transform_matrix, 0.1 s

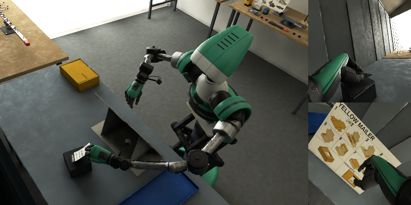R 429 -138 989, 0 1 -100, 85 53 1, 14, tips 15 26 125, 15 67 126, 7 43 75, -10 40 66, -21 39 60. L 730 40 939, 37 -73 -57, -72 16 -67, 0, tips 15 -36 124, 18 -47 124, 6 -45 63, -10 -43 56, -22 -42 51. Base. Camera 853 831 2059, -35 -62 -70, -92 38 12
right matrix: -0.532 0.847 0.004 0.429 0.847 0.532 0.010 -0.138 0.006 0.009 -1.000 0.989; gripper: 0.014; thumb: 0.015 0.026 0.125; index: 0.015 0.067 0.126; middle: 0.007 0.043 0.075; ring: -0.010 0.040 0.066; little: -0.021 0.039 0.060
left matrix: -0.582 -0.725 0.370 0.730 -0.661 0.156 -0.734 0.040 0.474 -0.671 -0.570 0.939; gripper: 0.000; thumb: 0.015 -0.036 0.124; index: 0.018 -0.047 0.124; middle: 0.006 -0.045 0.063; ring: -0.010 -0.043 0.056; little: -0.022 -0.042 0.051
base: 0.000 0.000 0.000

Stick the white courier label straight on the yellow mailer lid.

right matrix: -0.532 0.847 0.004 0.429 0.847 0.531 0.010 -0.138 0.006 0.009 -1.000 0.989; thumb: 0.015 0.026 0.124; index: 0.015 0.067 0.125; little: -0.021 0.039 0.059
left matrix: -0.582 -0.724 0.370 0.740 -0.660 0.156 -0.735 0.047 0.474 -0.672 -0.569 0.981; thumb: 0.018 -0.042 0.122; index: 0.018 -0.045 0.124; middle: 0.006 -0.045 0.064; ring: -0.010 -0.043 0.057; little: -0.021 -0.042 0.052
